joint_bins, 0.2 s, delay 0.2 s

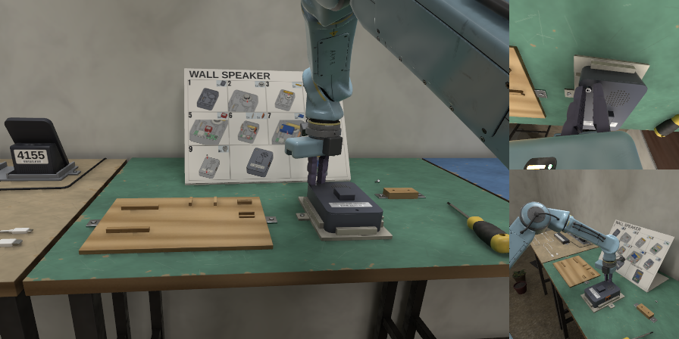R joints -13 51 -39 84 17 67 121, 642 -99 862, 0 -1 -100, 9 -100 1, 13. Torso joints 458. Base. Camera 79 264 1091, 89 -34 -31, -35 -94 3

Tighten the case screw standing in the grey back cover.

140 123 151 127 109 120 59 46 128 128 128 128
